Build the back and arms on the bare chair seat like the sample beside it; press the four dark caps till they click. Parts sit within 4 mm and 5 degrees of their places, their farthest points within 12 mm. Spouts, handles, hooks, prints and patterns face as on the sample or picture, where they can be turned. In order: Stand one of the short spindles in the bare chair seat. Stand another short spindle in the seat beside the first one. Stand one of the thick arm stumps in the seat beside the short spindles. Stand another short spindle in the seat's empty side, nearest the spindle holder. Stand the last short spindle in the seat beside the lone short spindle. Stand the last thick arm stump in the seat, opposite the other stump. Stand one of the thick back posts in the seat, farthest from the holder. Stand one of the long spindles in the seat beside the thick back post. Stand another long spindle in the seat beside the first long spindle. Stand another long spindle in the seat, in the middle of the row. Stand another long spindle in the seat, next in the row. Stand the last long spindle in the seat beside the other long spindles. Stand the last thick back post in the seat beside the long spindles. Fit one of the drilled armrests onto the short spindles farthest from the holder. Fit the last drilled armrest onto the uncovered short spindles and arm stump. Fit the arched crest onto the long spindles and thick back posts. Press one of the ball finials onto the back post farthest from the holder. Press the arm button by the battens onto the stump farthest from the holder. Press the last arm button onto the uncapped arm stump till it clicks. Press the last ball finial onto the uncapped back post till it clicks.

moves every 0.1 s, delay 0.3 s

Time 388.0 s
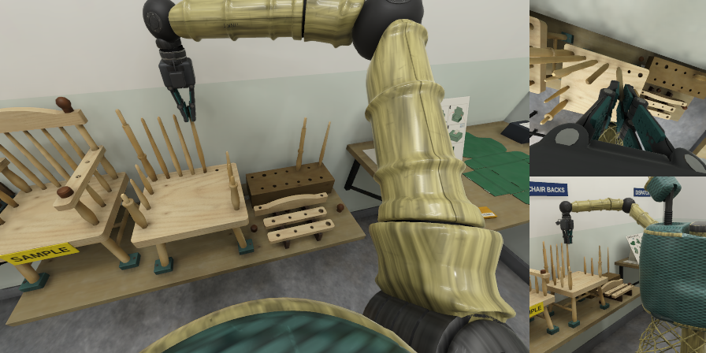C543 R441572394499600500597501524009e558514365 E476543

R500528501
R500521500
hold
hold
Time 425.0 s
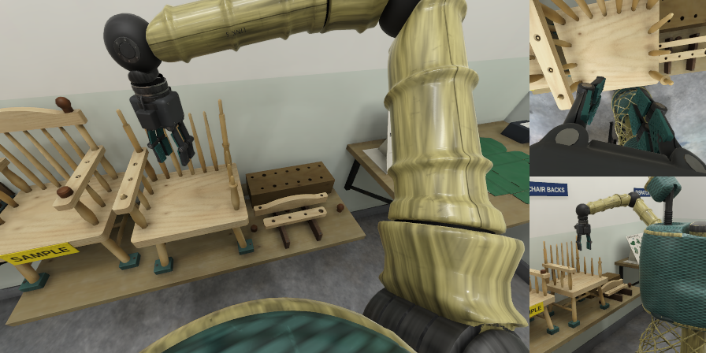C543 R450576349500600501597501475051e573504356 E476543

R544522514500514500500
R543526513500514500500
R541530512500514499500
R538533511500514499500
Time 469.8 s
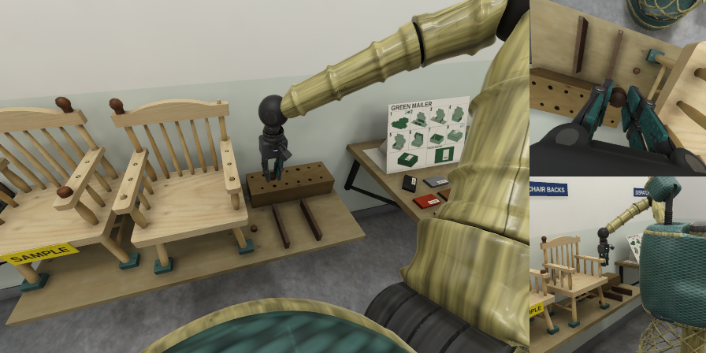C543 R504615377500600501403500476026e604501341 E476543

R466463483
R465464483
R463466482
R461469481
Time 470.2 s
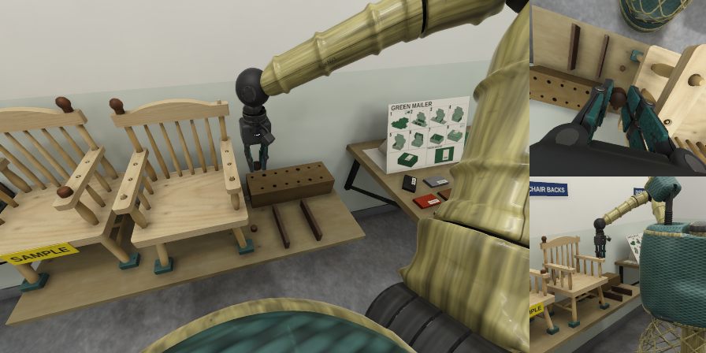C543 R490598369500600501403501476026e595491337 E476543

R459472481
R457474482
R455477481
R454480481
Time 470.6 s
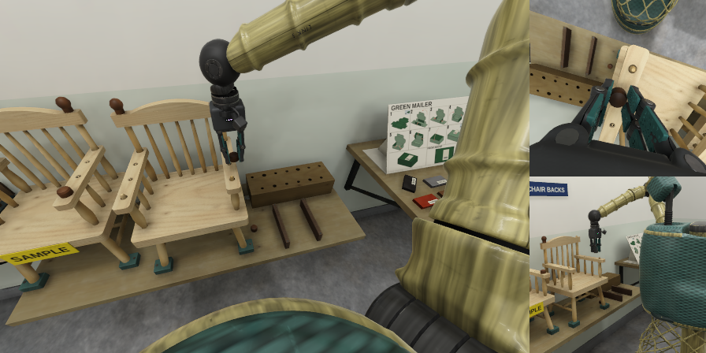C543 R473584361500600501403501476026e582483334 E476543

R453484481
R452488481
R451492481
R451495480
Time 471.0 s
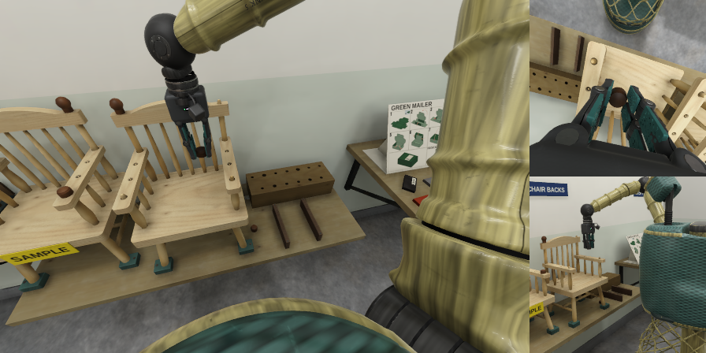C543 R453575352501600500403501476026e564477332 E476543

R451500480
R451504481
R452510481
R455517481
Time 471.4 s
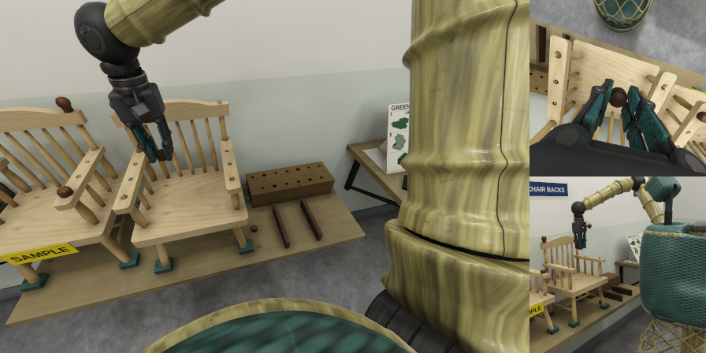C543 R431572343501600500403501476026e544475331 E476543

R461524482
R469529486
R482527492
R494522497
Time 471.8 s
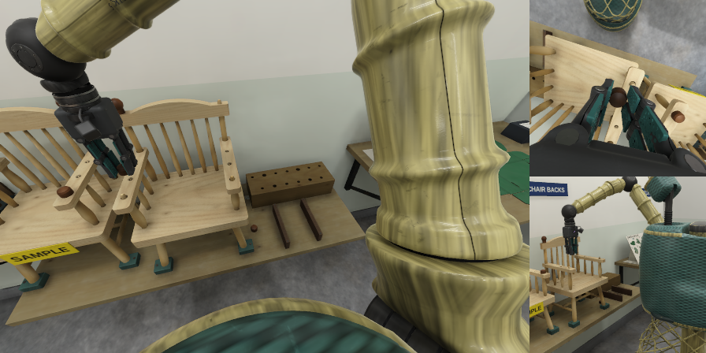C543 R412579335501600500403501476026e523477330 E476543

R500514499
R501508500
hold
hold
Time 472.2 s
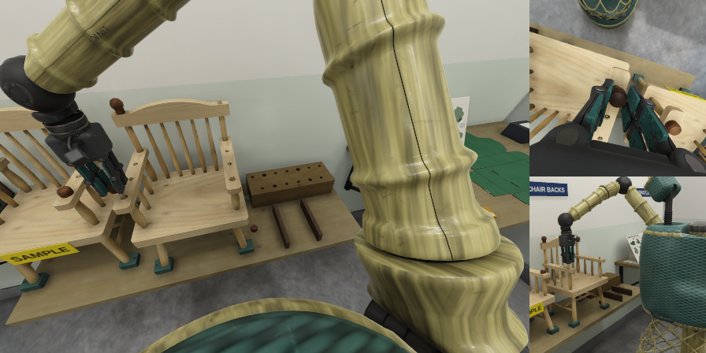C543 R406589332500600500403500476026e516480331 E476543

hold
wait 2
R501504501
R503507501
R502508501
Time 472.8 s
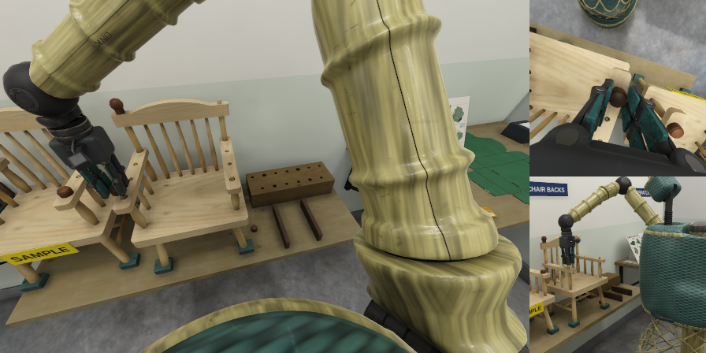C543 R407590332500600500403500476026e516480331 E476543

R500508500
R500509499
R500510500
R500507500
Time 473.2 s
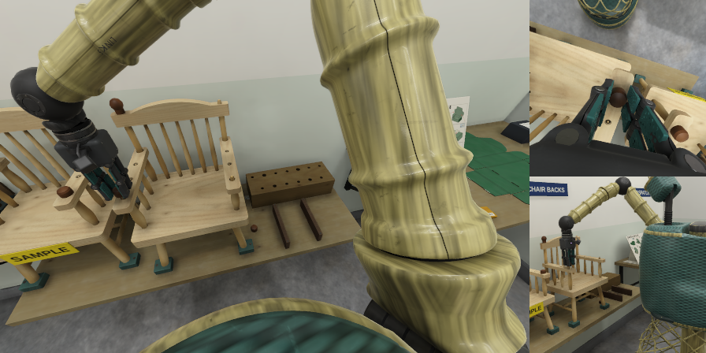C543 R407593333500600500403500476026e515481332 E476543

hold
hold
R500502500500500500513
hold
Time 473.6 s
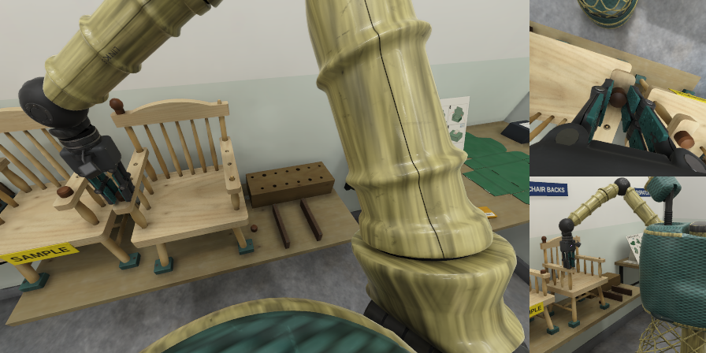C543 R407596333500600500403500476026e514482332 E476543

R500501500
hold
R500496500
R500490500
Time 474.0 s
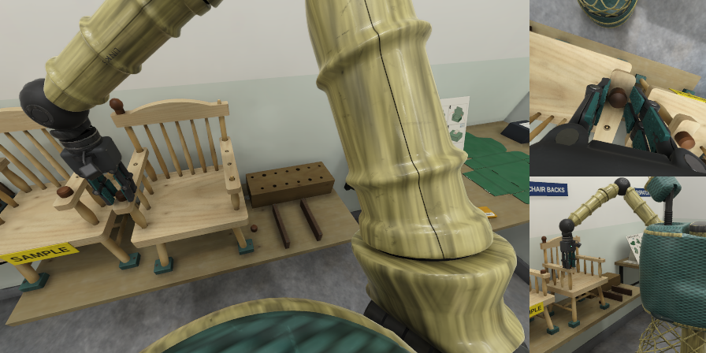C543 R407596333500600500403500476039e514482332 E476543

R500486500e503494495
R500485499
R500488497500500499461
R501491495
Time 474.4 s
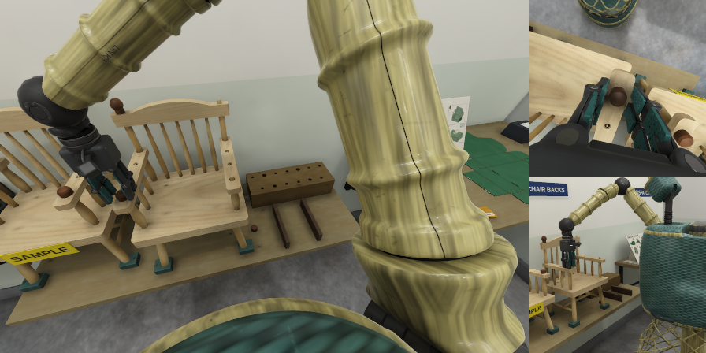C543 R407594333500600500403500476039e515481331 E476543

R502497493500500500500
R502504491
R501508493
R500510497
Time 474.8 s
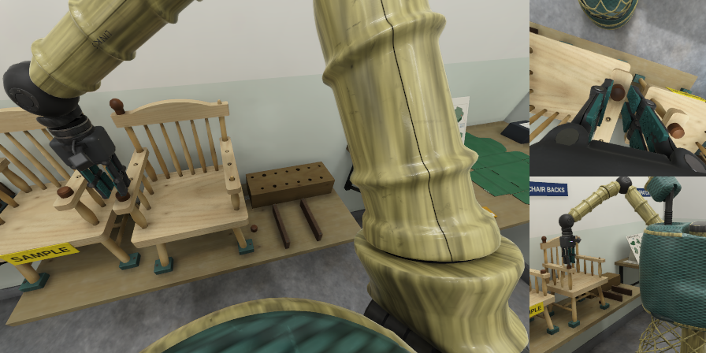C543 R408589331500600500403500476002e516479330 E476543

R501512500
R501513500
R501516499
R501522499
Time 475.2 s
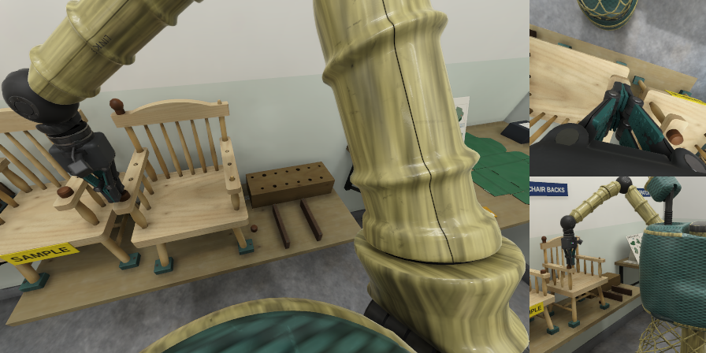C543 R408593329500600500403500476000e515479330 E476543

R501525500
hold
hold
R500513501
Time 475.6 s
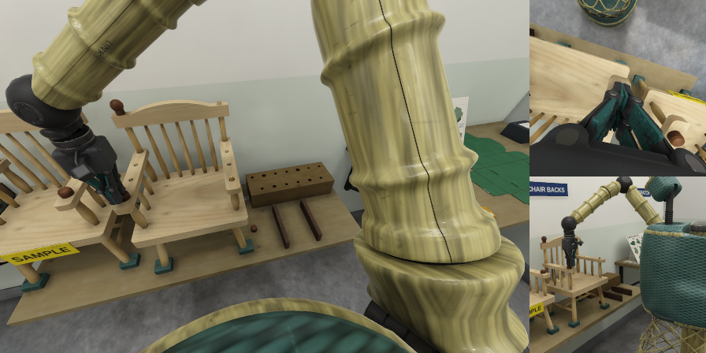C543 R408593330499600503403499476000e514479329 E476543

R501500501496501498500
R504481503496503499500
R510463506497506501500
R525460510498510502500e536484494
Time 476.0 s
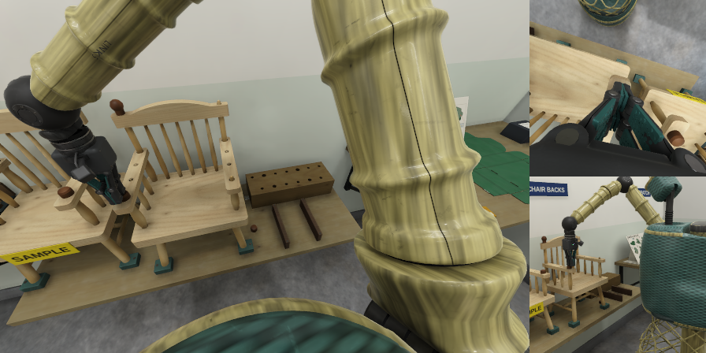C543 R408593329500600502403500476000e515479329 E476543

R538469515498512501540e548489501
R546480519497513501540e554496507
R550489521497513501540e555499508
R551495520497513501525e558509516
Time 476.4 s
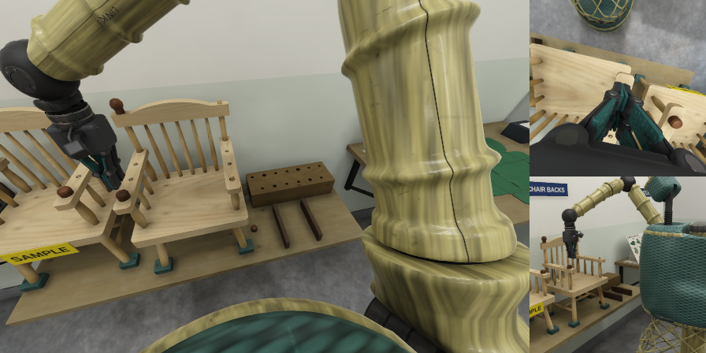C543 R416579333498600499401498487000e531475329 E476543

R551499520497513501500e558512515
R551504521497513501500e554509506
R551506520498513501500e551507500
R549507519498513501500
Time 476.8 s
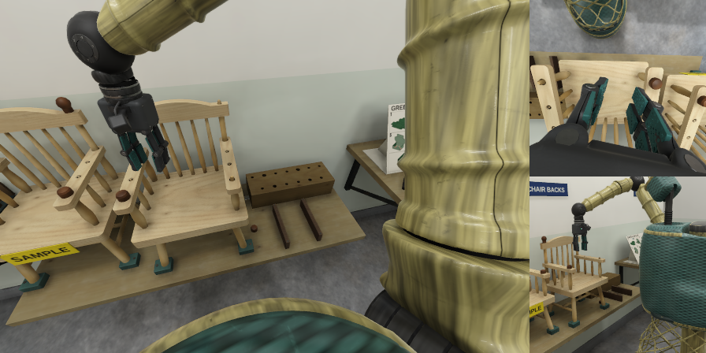C543 R438575342495600495400495507044e557477334 E476543

R549510520497513501500
R549514522497514500500
R549518521498513500500
R546521519498513501500
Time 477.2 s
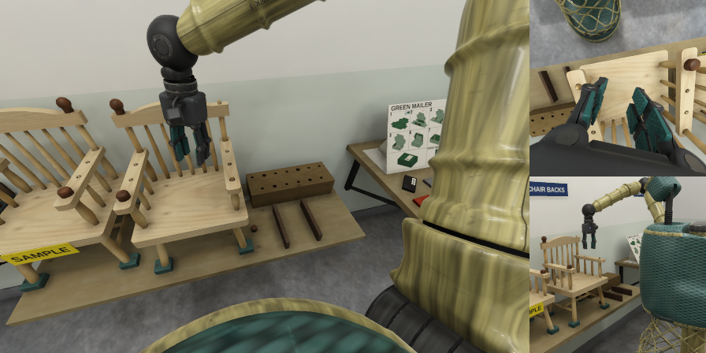C543 R460577351491599492404493528044e580481334 E476543

R544525519498513501500
R541531519498513500500
R536536517498513501500
R530542514498513501500
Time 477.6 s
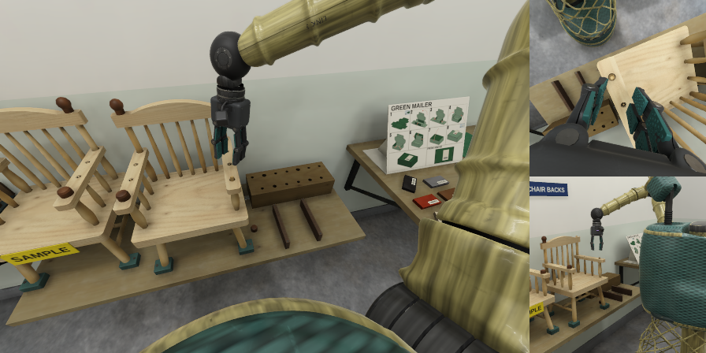C543 R481586360487599490412493547044e599488332 E476543

R524546512498513501500
R517550510498513501500
R510553507498513501500
R504554505498513501500
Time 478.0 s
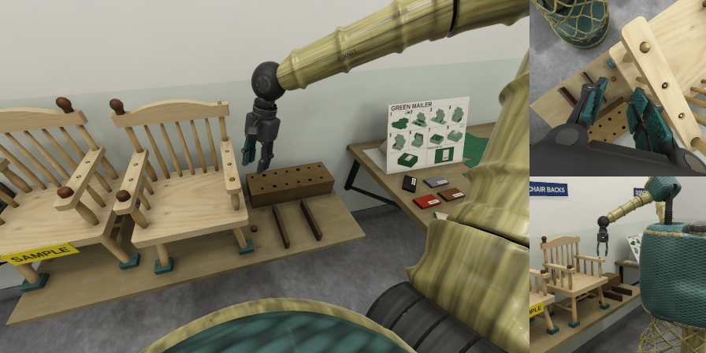C543 R497603367482598489423493564044e609496334 E476543

R499554503498513501500
R496554501498513501500
R493554500498513501500
R490553499498514501500
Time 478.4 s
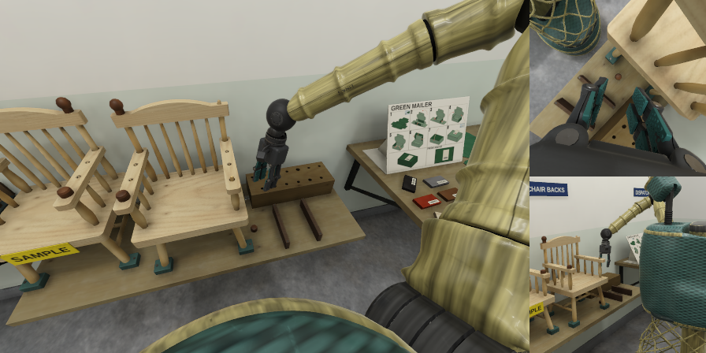C543 R500627370478597489438495578044e604502343 E476543

R488553498498513502500e452509525
R486552498499513502500e446510525
R486550498499513501500e445513524
R487542497499511501500e451513519
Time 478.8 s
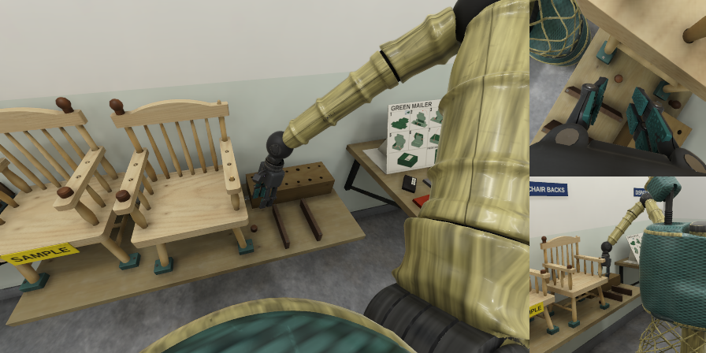C543 R497651370475596490455498589044e586507354 E476543

R490532498499508501500e460511514
R492522498499505501500e470509510
R494515499500503501500
R496510499
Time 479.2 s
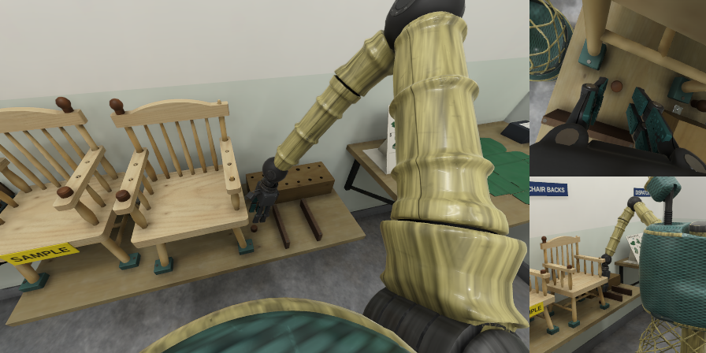C543 R492671369471596492472499596044e566513363 E476543

R498506499500501500500
R499503499
hold
hold
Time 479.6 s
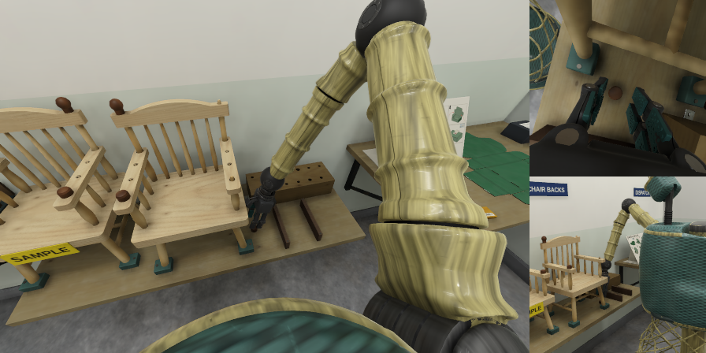C543 R490678369470595493476500597044e560515365 E476543

R497507499
R495515498
R494517498
R495515498
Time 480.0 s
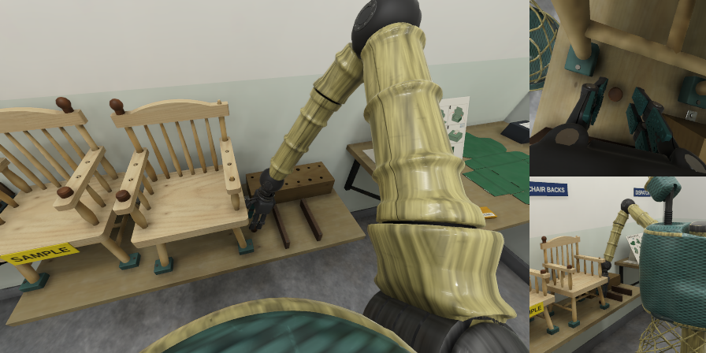C543 R489679369470595493476500597044e558516366 E476543

R496513499
R496511499
R498506499
R499501500
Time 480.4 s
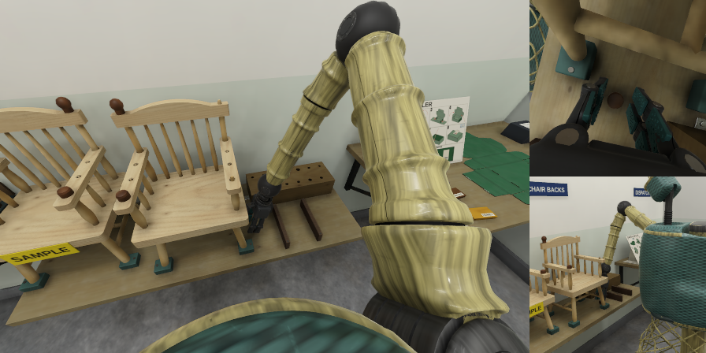C543 R487686368470595493476500597044e550521368 E476543

hold
R500500500500500500460
R500500500500500500460
R500499500500500500460
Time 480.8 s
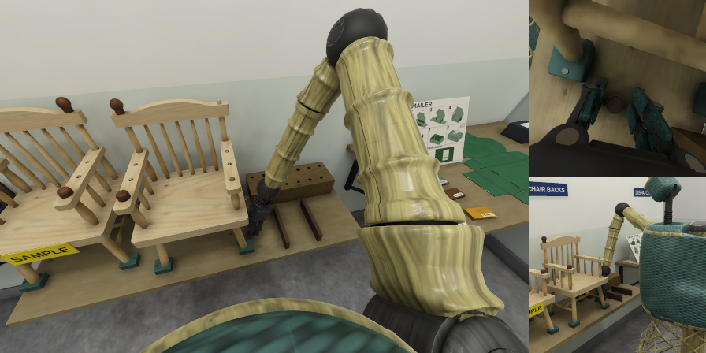C543 R486688368470595493476500597044e548522369 E476543

R500499500501500500490
R500498500501500500490
R503489500500500500490
R507477501
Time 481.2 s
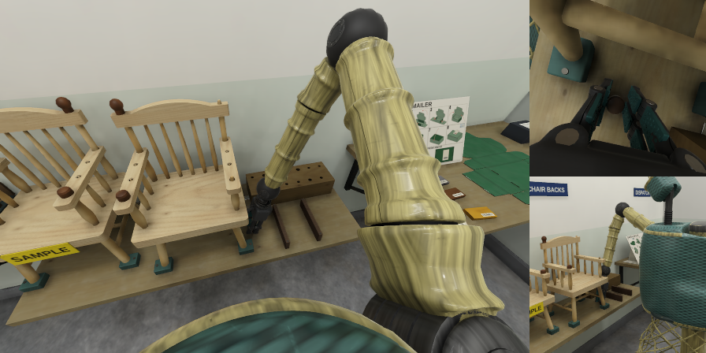C543 R486688368470595493476500597029e547521369 E476543

R510463501
R511452501
R509446501
R507445500
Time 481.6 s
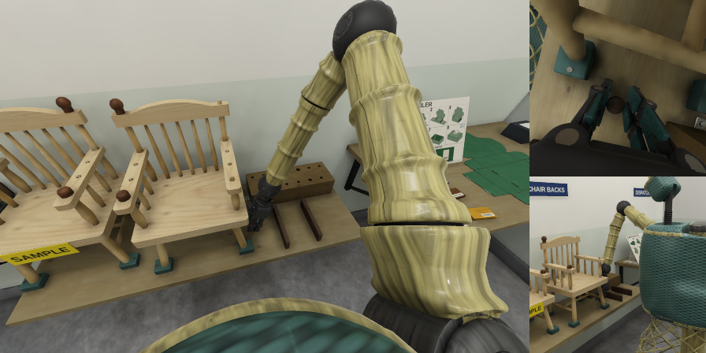C543 R488681368470595493476499597029e557515365 E476543

R505446500
R502445500
R501444500
R501444500
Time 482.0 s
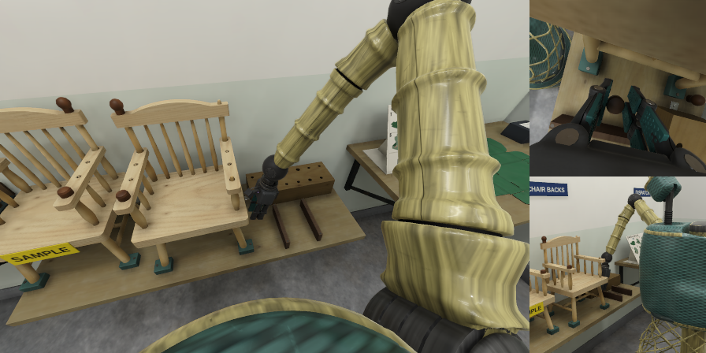C543 R492658369470595494476499597029e578502354 E476543

R500445500
R499445500
R498444500
R497444499
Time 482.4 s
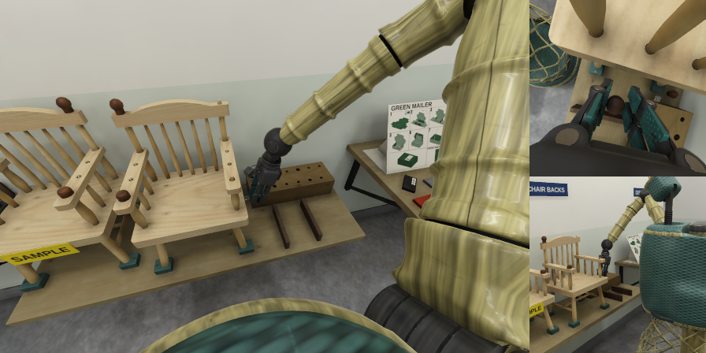C543 R493633369470595494476499597029e594494341 E476543

R495445497
R493446495e520498483
R488447491e521505490
R485450487e517508496
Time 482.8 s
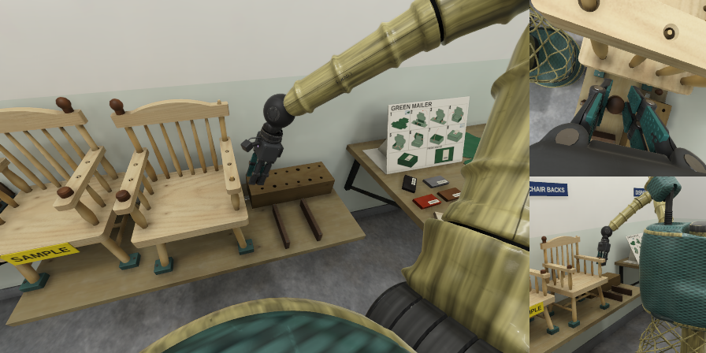C543 R493608368470595494476499597029e603488329 E476543

R478458480e503499497
R472469474e492495500
R469488471e486497508
R472506474
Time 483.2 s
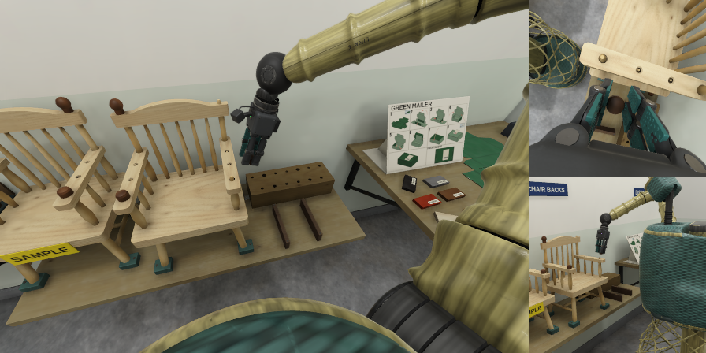C543 R487586363470595494476499597029e609489325 E476543

R482517483
R491519491
R497515496
R500509499
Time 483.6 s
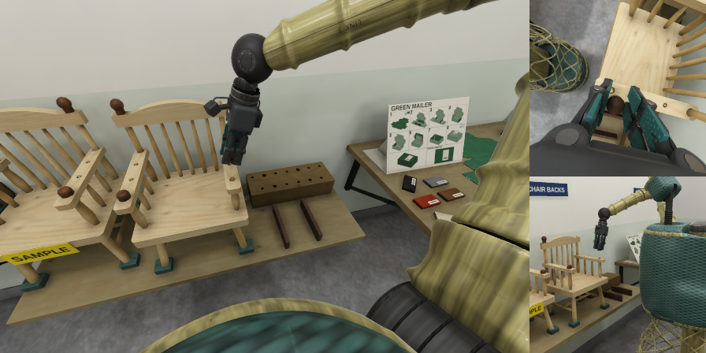C543 R476583352471595493476499597029e601486328 E476543

R500504500
hold
hold
hold
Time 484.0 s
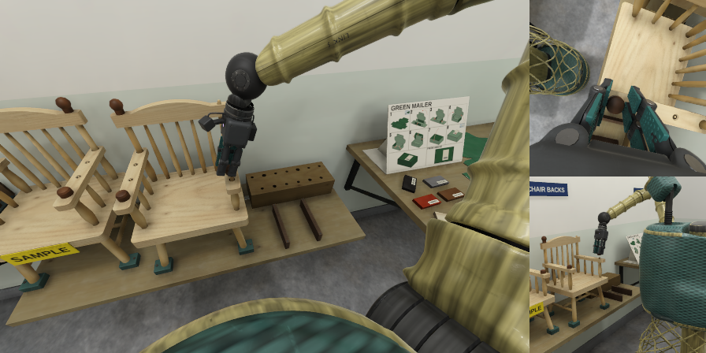C543 R475589350470595493476500597029e600486329 E476543

R500505500
R500510500
R500510500
R500508500
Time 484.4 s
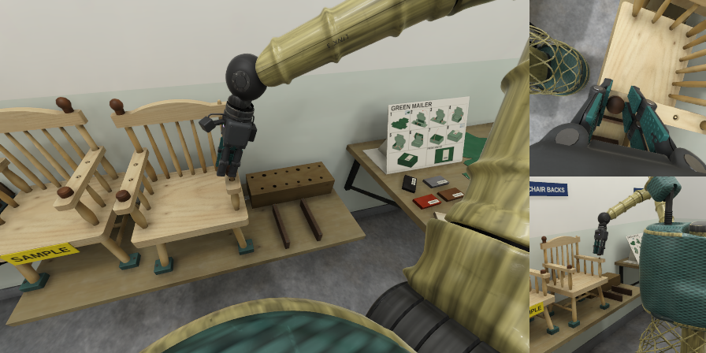C543 R475589350470595493476499597029e599486330 E476543

R500509500
R500511500
R500507500
hold
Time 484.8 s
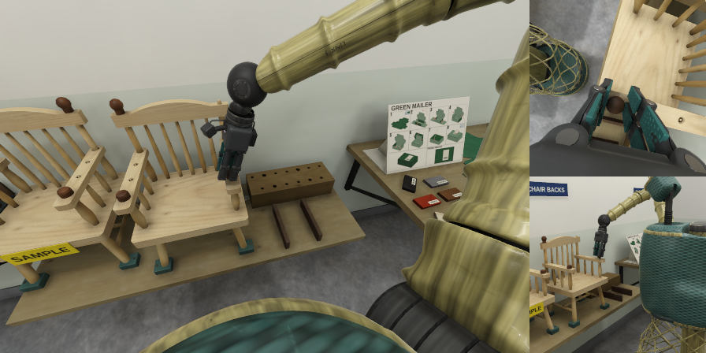C543 R475593350470595493476500597029e598487331 E476543

hold
R499501500500500500510
hold
hold
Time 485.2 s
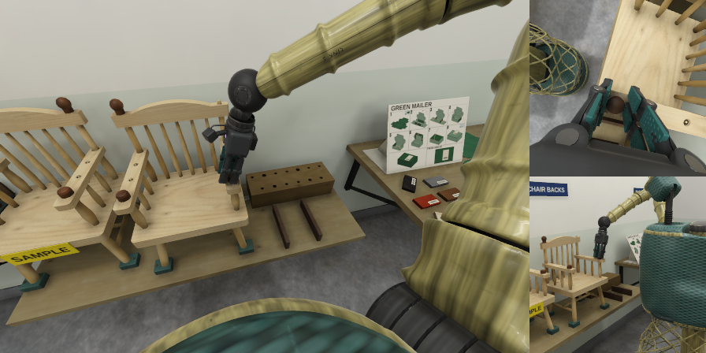C543 R475595351470595493476500597029e598487332 E476543

R500500499
R500497499
R500491500
R500487500500500499500
